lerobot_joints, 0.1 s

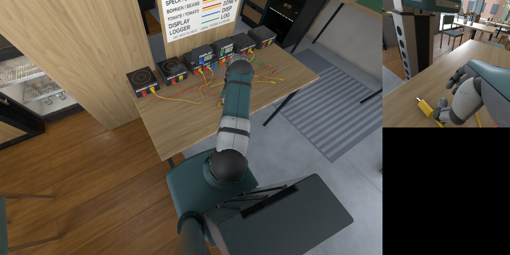R joints 35 74 55 98 -134, 426 -298 825, -50 -18 -85, -34 94 0, 13, tips 17 27 106, 17 67 107, 6 43 74. Torso joints 646. Base. Head -23 62. Camera -1 148 1579, 43 -18 -88, -39 -92 0
{"j1.pos": 34.9, "j2.pos": 73.8, "j3.pos": 55.3, "j4.pos": 98.5, "j5.pos": -133.9, "grip.pos": 13, "thumb_x.pos": 17.2, "thumb_y.pos": 27.1, "thumb_z.pos": 105.9, "index_x.pos": 17.3, "index_y.pos": 66.7, "index_z.pos": 107.2, "middle_x.pos": 6.3, "middle_y.pos": 43.3, "middle_z.pos": 73.9, "t1.pos": 646.3, "forward.pos": 0.0, "left.pos": 0.0, "turn_left.pos": 0.0, "pan.pos": -22.7, "tilt.pos": 62.0}

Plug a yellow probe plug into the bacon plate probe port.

{"j1.pos": 38.3, "j2.pos": 77.0, "j3.pos": 50.0, "j4.pos": 100.6, "j5.pos": -133.8, "grip.pos": 10, "thumb_x.pos": 17.2, "thumb_y.pos": 30.1, "thumb_z.pos": 104.9, "index_x.pos": 18.3, "index_y.pos": 61.7, "index_z.pos": 105.2, "middle_x.pos": 6.3, "middle_y.pos": 43.3, "middle_z.pos": 72.9, "t1.pos": 646.3, "forward.pos": 0.0, "left.pos": 0.0, "turn_left.pos": 0.0, "pan.pos": -22.6, "tilt.pos": 62.0}
